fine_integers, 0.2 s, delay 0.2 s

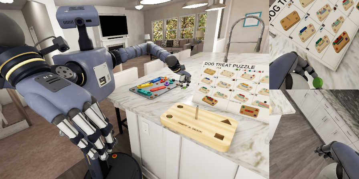R 366 -440 1233, 0 0 -100, 100 0 0, 96, tips 15 -12 123, 21 106 124, 4 106 125, -13 107 122, -28 104 102. L 552 304 1035, -1 1 -100, -80 -60 0, 11, tips 15 -28 125, 16 -63 126, 7 -43 70, -9 -40 62, -22 -39 56. Base. Camera 540 -584 1409, -35 85 -40, 94 34 -9
36584,-43954,123278,22209,22216,2,9600,1494,-1203,12307,2112,10564,12424,395,10632,12533,-1255,10667,12163,-2815,10435,10223,55201,30419,103527,-28058,14075,122,1053,1493,-2778,12459,1560,-6332,12566,679,-4330,6967,-948,-4037,6211,-2157,-3924,5615,0,0,0

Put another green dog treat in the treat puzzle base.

36599,-43940,123269,22213,22223,6,9600,1492,-1200,12307,2112,10562,12425,393,10631,12533,-1256,10666,12164,-2816,10434,10224,61079,22005,104177,-26444,16982,126,0,1507,-3115,12371,1606,-5945,12474,672,-4325,6950,-957,-4046,6258,-2138,-3923,5605,-11,1,4
